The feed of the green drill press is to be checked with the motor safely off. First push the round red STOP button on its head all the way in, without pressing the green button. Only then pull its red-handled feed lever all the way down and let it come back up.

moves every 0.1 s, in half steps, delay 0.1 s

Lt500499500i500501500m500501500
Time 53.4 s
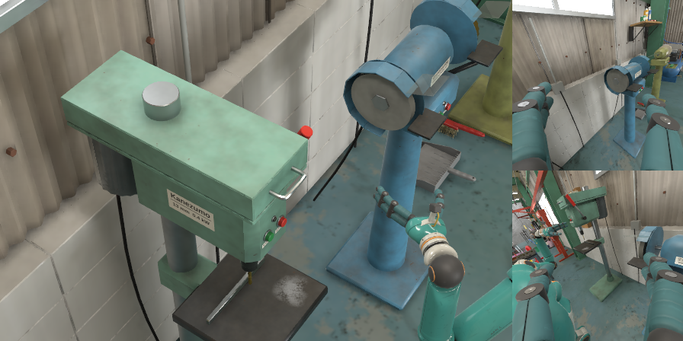C547 R698862671406518470474522594126t500425646i512574647m488574647e775922700 L581865570480507598596521518126t500575645i512426647m488426647e600935508

L490500493500496496500t500491500i500509500m500509500
L475500482500488487500t500488500i500512500m500512500
L462502473500480478500t500489500i500511500m500511500
L453502469501476473500t500492500i500511500m500511500
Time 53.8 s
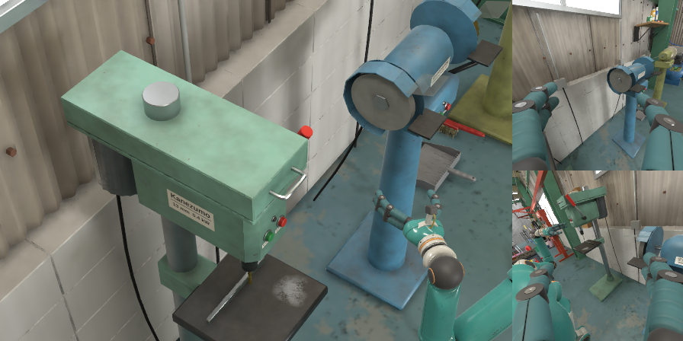C547 R698862671406518470474522594126t500425646i512574647m488574647e775922700 L578865568475509596596515524112t500565646i512436647m488436647e600934507

L448500466502474471500t500493500i500509500m500509500
L447500463502472471500t500494500i500504500m500504500
L447500463501472473500i500499500m500499500
L446500465502474471500t500497501i500507500m500507500
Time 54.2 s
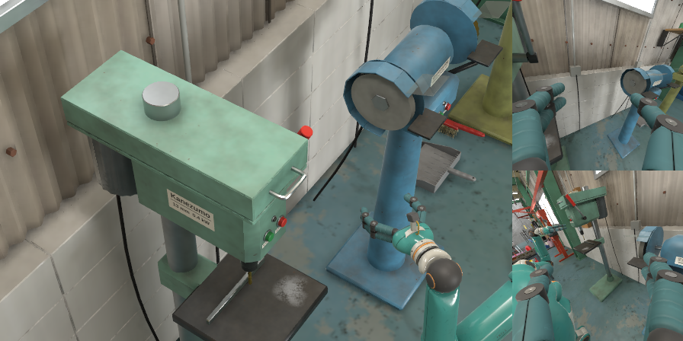C547 R698862671406518470474522594126t500425646i512574647m488574647e775922700 L566865560459515590590494542094t500557646i512445647m488445647e601930501

L448500466502474471500t500501500i500503500m500503500
L448500466500474470500t500499500i500502500m500502500e497468480
L448500466500474470500t500484499i500510500m500510500e495466484
L448500466501472473500t500498499i500499499m500499499
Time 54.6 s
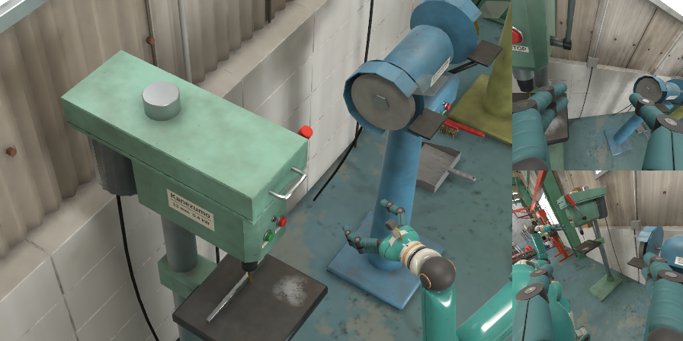C547 R698862671406518470474522594126t500425646i512574647m488574647e775922700 L554865552447525581577475558090t500555646i512448647m488448647e601924495

L446502465501472473500t500495500i500504500m500504500
L446500465502474471500t500507500i500494500m500494500
L446498465502474471500i500496500m500496500
L448498466500472470500
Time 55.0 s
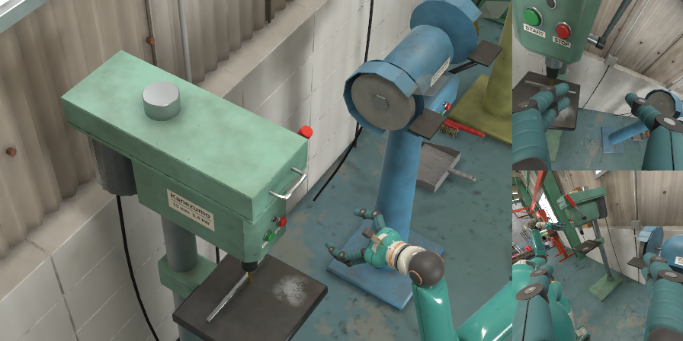C547 R698862671406518470474522594126t500425646i512574647m488574647e775922700 L542865544439537570557460572084t500551646i512450647m488450647e601915491

L448500466499472472500
L446500465501474473500
L445500467502474471500
L445498467502474471500
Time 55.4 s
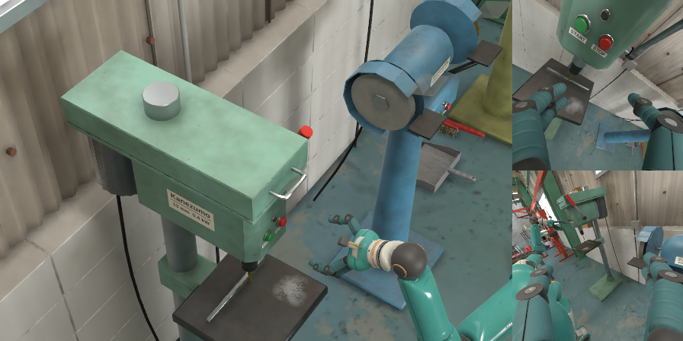C547 R698862671406518470474522594126t500425646i512574647m488574647e775922700 L530866537436551557532450581089t500554646i512447647m488447647e600904488

L452498470501476476500e495444502
L461498475500480482500e495454504
L471500482499484486500
L481500488500490491500
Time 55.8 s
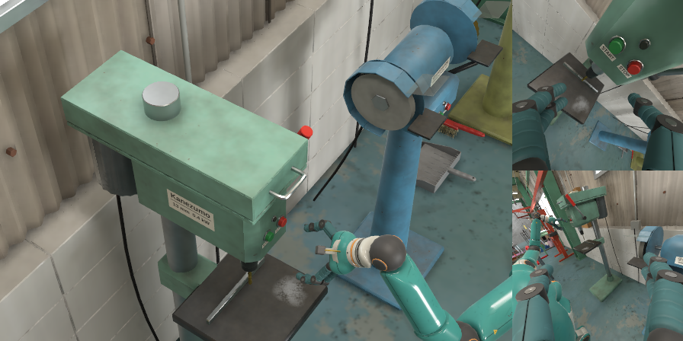C547 R698862671406518470474522594126t500425646i512574647m488574647e775922700 L520866530437562547509446584089t500554646i512447647m488447647e599891488

L490500493500494496500
L495500497
hold
L500500500500500500500
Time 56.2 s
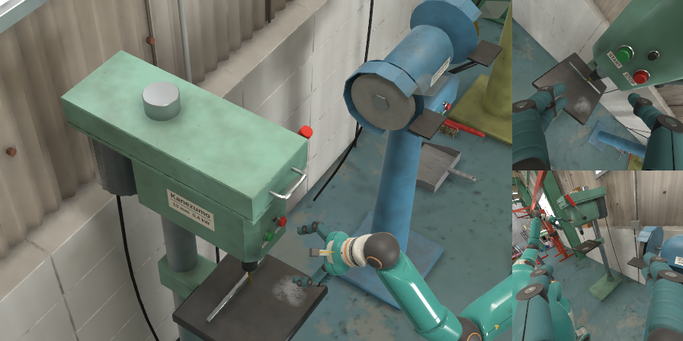C547 R698862671406518470474522594126t500425646i512574647m488574647e775922700 L518866529437564544504446584089t500554646i512447647m488447647e599887488

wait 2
L478498516
L456496529
L452498531
L461498527
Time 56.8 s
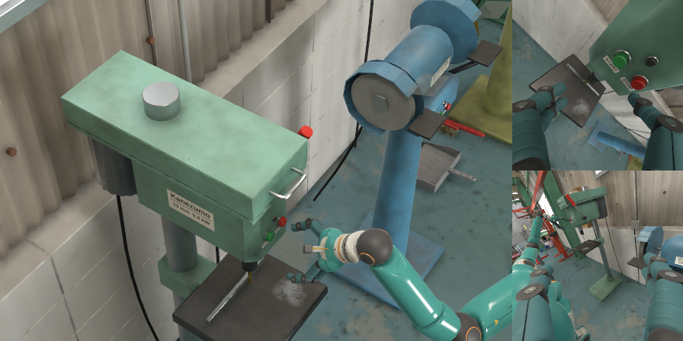C547 R698862671406518470474522594126t500425646i512574647m488574647e775922700 L514865532438564544504446584089t500554646i512447647m488447647e598883490

L469500520
L468504517
Lt500509500
L470512509t500513500
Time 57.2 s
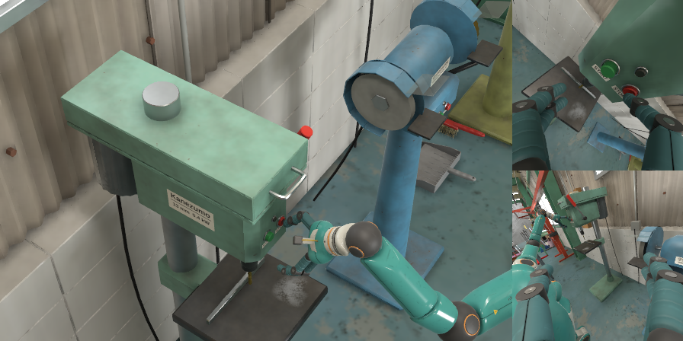C547 R699862671406518470474522594126t500425646i512574647m488574647e775922700 L510864535438564546507446584080t500545645i512447647m488447647e596879493

L471514507t500516500
Lt500518500
L476512508t500508500i500504500m500504500
L497506494504486493500t500497501i500512500m500512500
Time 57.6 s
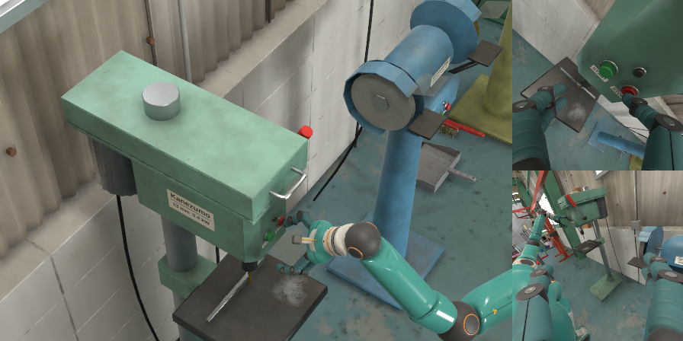C547 R699862671406518470474522594126t500425646i512574647m488574647e775922700 L510864535438563547509446584080t500544645i512447647m488447647e596879493

L522496484507482490500t500495500i500512500m500512500e518504478
L548466494513478489500t500493500i500512500m500512500e520490479
L561436509516476486500t500495500i500505500m500505500
L552430521515480488500t500501500i500501500m500501500
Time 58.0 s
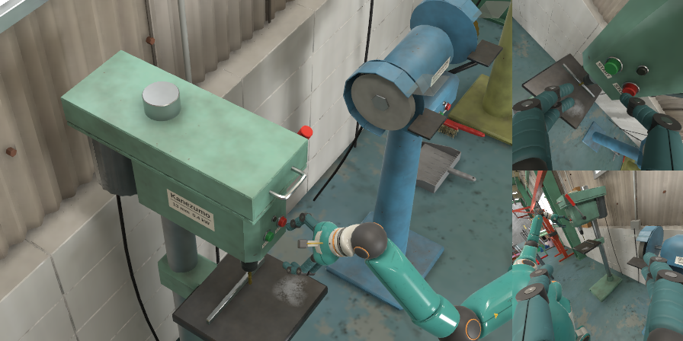C547 R697863671406518470474522594126t500425646i512574647m488574647e775922700 L514862534437564545498442581064t500540645i512459647m488459647e599879490

L533450524512486490500t500493499i500506499m500506499
L520458522511488492500t500499500i500502500m500502500
L521456520511488492500t500493499i500506499m500506499e490478519
L524452524511490492500t500502500i500499500m500499500e472492535
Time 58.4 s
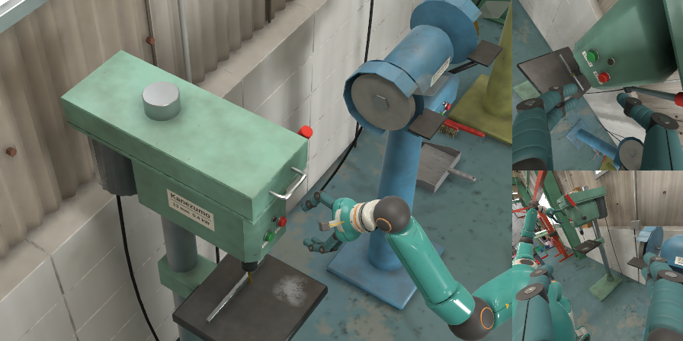C547 R698862671406518470474522594126t500425646i512574647m488574647e775922700 L523849538437564543484435574055t500536645i512464646m488464646e603868490

L523452530513490493500e466492543
L522450532513488493500t500503501
L524438535514484491500
L529426543517482489500
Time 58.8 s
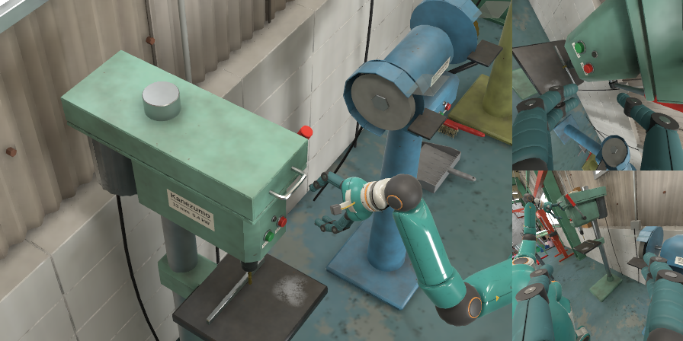C547 R698862671406518470474522594126t500425646i512574647m488574647e775922700 L528838544437564543474429566056t500537645i512464646m488464646e596866498

L532418551517480489500e482442572
L527416552517480489500e500428564
L511416556520480488500e512418563
L493424560520478488500e519420571
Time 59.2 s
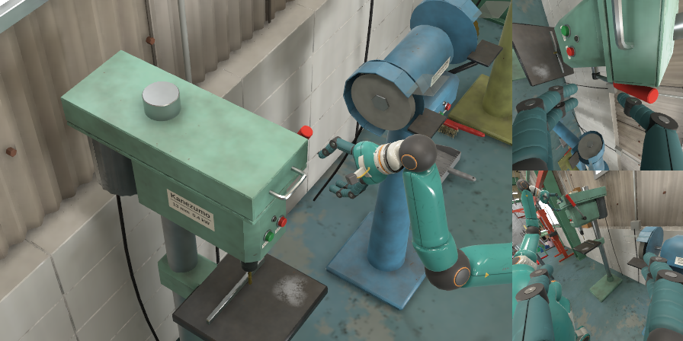C547 R698862671406518470474522594126t500425646i512574647m488574647e775922700 L534822554436565542459425552057t500538646i512463646m488463646e593854513

L476442553518480491500
L462470541513484493500
L463484528509490496500
L471492516506494497500
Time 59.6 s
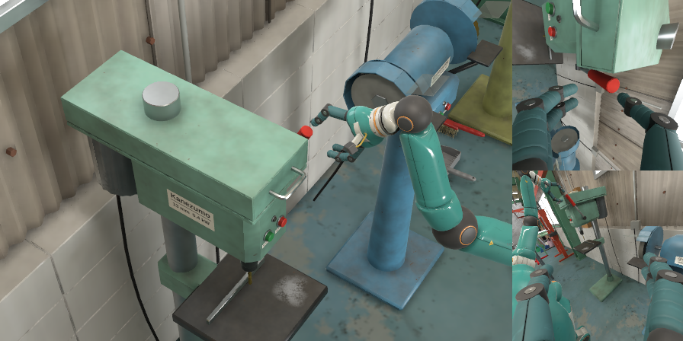C547 R698862671406518470474522594126t500425646i512574647m488574647e775922700 L529810565436565541446424535057t500538646i512463646m488463646e596839528

L482496509504496500500
L490498506
L495500502500498500500
hold
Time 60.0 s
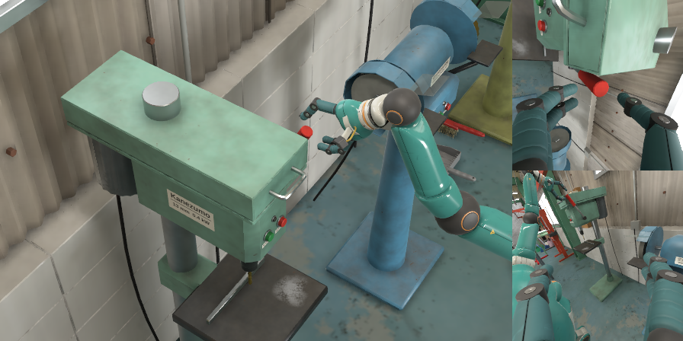C547 R698862671406518470474522594126t500425646i512574647m488574647e775922700 L525808568435564541444423531057t500538646i512463646m488463646e598836533

hold
L485516508t500497500i500502501m500502501
L470530514t500495500i500505501m500505501
L467534515t500495500i500505500m500505500
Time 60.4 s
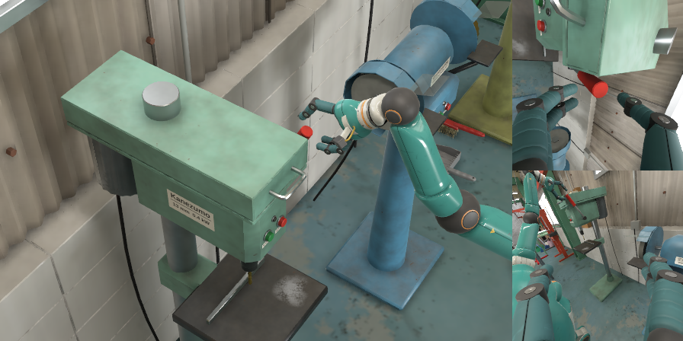C547 R698862671406518470474522594126t500425646i512574647m488574647e775922700 L524809569435564541443424531056t500537646i512464646m488464646e597836534

L477530513t500495500i500505500m500505500
L485524510t500495500i500505500m500505500
L490518506t500494500i500505500m500505500
L494514503t500494500i500505500m500505500
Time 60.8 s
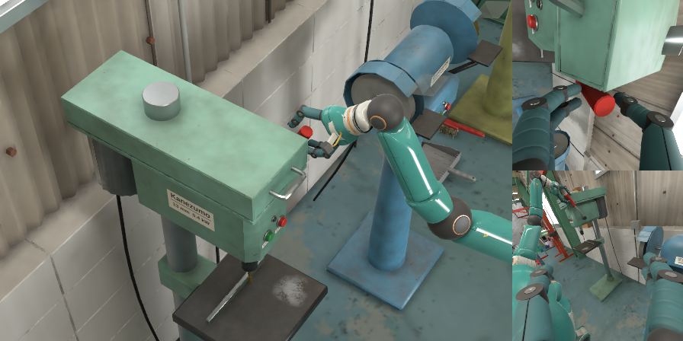C547 R698862671406518470474522594126t500425646i512574647m488574647e775922700 L518816571435565541443424531044t500531646i512470647m488470647e594841533

L496510503t500494500i500505500m500505500
L496504503t500494500i500500499m500505500
Lt500494500i500499500m500505500
Lt500494500m500505500
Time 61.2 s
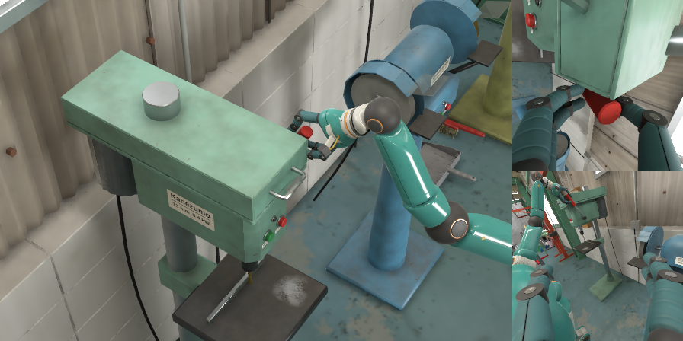C547 R698862671406518470474522594126t500425646i512574647m488574647e775922700 L517818572435565541443424531032t500524646i512473647m488475647e593843532

Lt500494500m500506500
Lt500494500m500500499
Lt500494500
L501502498502500501500t500496498i500504499m500505498
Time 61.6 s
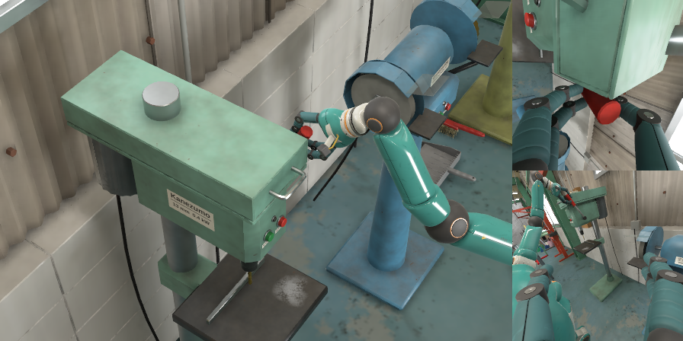C547 R698862671406518470474522594126t500425646i512574647m488574647e775922700 L517818572435565541443424531025t500517646i512471647m488478647e593843533

L515510490t500492496i500509498m500511498
L530522477503502499500t500489494i500511497m500513497
L549540463504502500500t500489495i500509498m500508498
L562556451506502501500t500488495i500509498
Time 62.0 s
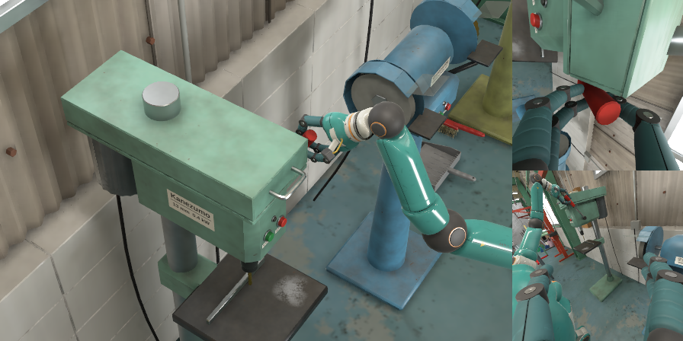C547 R698862671406518470474522594126t500425646i512574647m488574647e775922700 L520820570435564542444423530020t500515645i512474646m488483646e591847527

L563572449506504501500t500488495i500510497m500506498
L558580454504506500500t500487495i500511497m500507498
L550586461504506500500t500487495i500512497
L542588468504504502500t500488495m500507498
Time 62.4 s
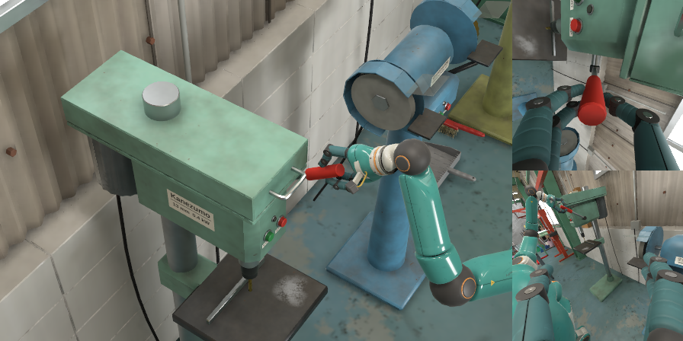C547 R698862671406518470474522594126t500425646i512574647m488574647e775922700 L534834561435561546446421528016t500513644i512475646m488485645e596861501

L531586476502504501500
L523580483501504498500
L513566489501504498500i500515496e568482466
L506552492
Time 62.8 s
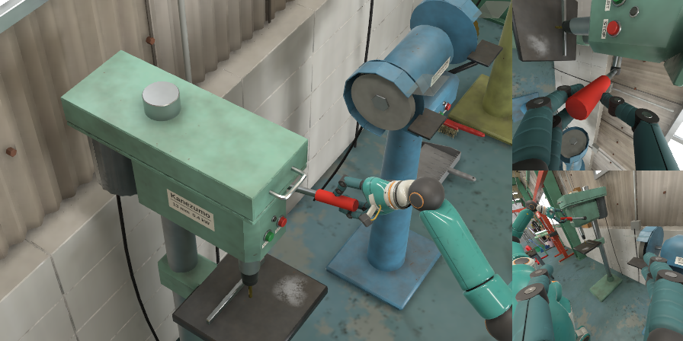C547 R698862671406518470474522594126t500425646i512574647m488574647e775922700 L541851556435558549448419527015t500512643i512473647m488486646e621857480

L505540496499504497500
L502534496t500490497i500517494m500505498
L499524497
hold
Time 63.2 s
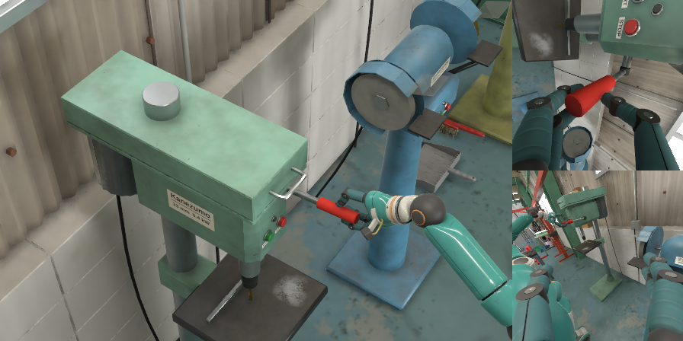C547 R698862671406518470474522594126t500425646i512574647m488574647e775922700 L542858555435556552450418526016t500514644i512474647m488487645e628856476

L496520500t500486495i500513495m500501499
hold
L496516500
L492494503
L487462507494498494500
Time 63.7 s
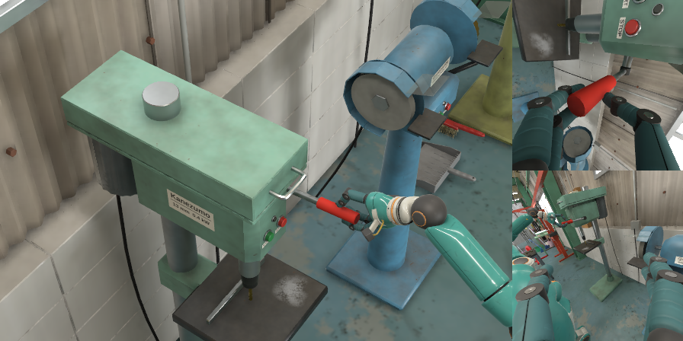C547 R698863671406518470474522594126t500425646i512574647m488574647e775922700 L543858555435556552450418526017t500515644i512475647m488488645e628856476

L480428512494496494500
L471416516496496495500i500516495m500503499
L459416521496494495500e358542606
L453418525e377512630
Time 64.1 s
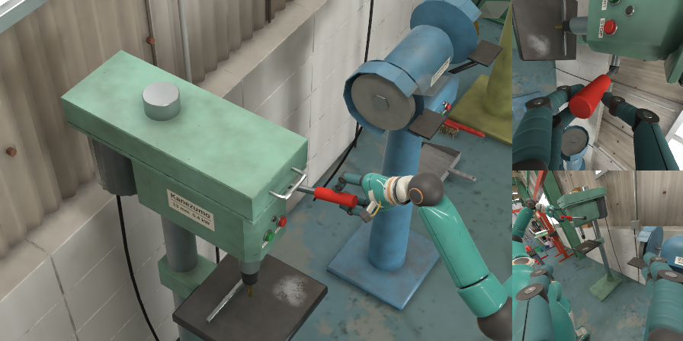C547 R698862671406518470474522594126t500425646i512574647m488574647e775922700 L539845557436560549447420528015t500513644i512475646m488487645e611860485

L444418534495494497500e414472638
L437424539495494497500t500486494m500503500e449448631
L437436539493494501500e476436614
L439448538495496502500
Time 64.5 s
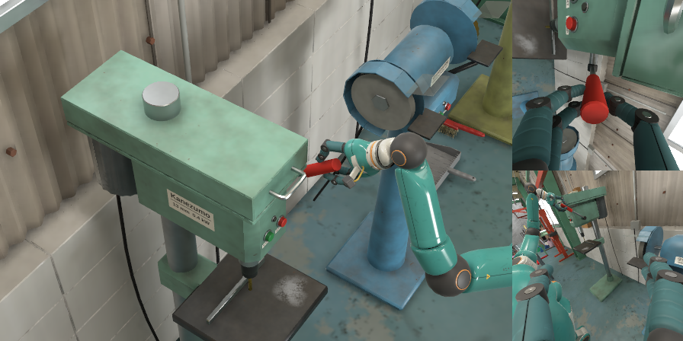C547 R698862671406518470474522594126t500425646i512574647m488574647e775922700 L529828564437563545444423529015t500514645i512476645m488487645e591857513

L450464530495496502500
L462476521t500484492i500512497m500501500
L477488510
L487496502
